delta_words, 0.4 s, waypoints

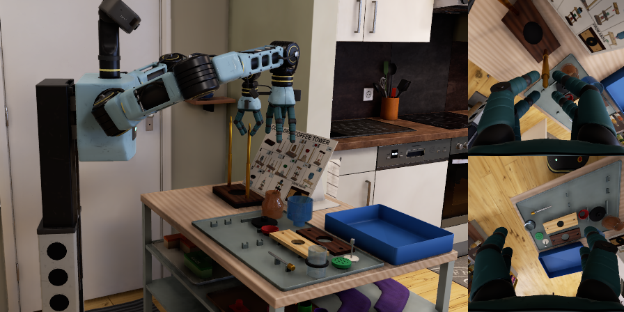R 136 296 1527, 0 100 0, -17 0 98, 112, tips 19 -66 131, 19 66 131, -19 66 131, -19 -66 131. L 64 391 2044, 0 100 0, 97 0 -25, 18, tips 19 17 131, 19 -17 131, -19 -17 131, -19 17 131. Base. Camera 1509, 1 23 97, 100 -3 0

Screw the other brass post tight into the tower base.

R right 0 tipaway 0 L away 2 cw 1 close 9t500495500i500504500m500505500r500496500
